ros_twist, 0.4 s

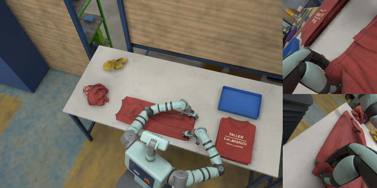R 456 -66 853, 0 0 -100, -26 97 0, 18, tips 14 28 102, 17 57 104, 3 59 103. L 626 0 856, 0 0 -100, -34 94 0, 27, tips 13 -21 103, 17 -59 104, 4 -62 105. Base. Camera -244 -407 2877, 34 39 -86, 64 -76 -9

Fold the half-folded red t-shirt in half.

right_twist: {linear: {x: -0.003, y: 0.013, z: 0.001}, angular: {x: 0.00, y: 0.00, z: 0.00}}
right_gripper: {position: 0.006}
right_thumb: {thumb_x: 0.000, thumb_y: 0.010, thumb_z: -0.001}
right_index: {index_x: 0.000, index_y: -0.010, index_z: -0.001}
right_middle: {middle_x: 0.000, middle_y: -0.010, middle_z: 0.000}
left_twist: {linear: {x: -0.004, y: 0.013, z: 0.000}, angular: {x: 0.00, y: 0.00, z: 0.00}}
left_gripper: {position: 0.000}
left_thumb: {thumb_x: 0.001, thumb_y: -0.009, thumb_z: -0.003}
left_index: {index_x: 0.000, index_y: 0.008, index_z: -0.002}
left_middle: {middle_x: 0.000, middle_y: 0.009, middle_z: -0.002}
cmd_vel: {linear: {x: 0.000, y: 0.000}, angular: {z: 0.000}}
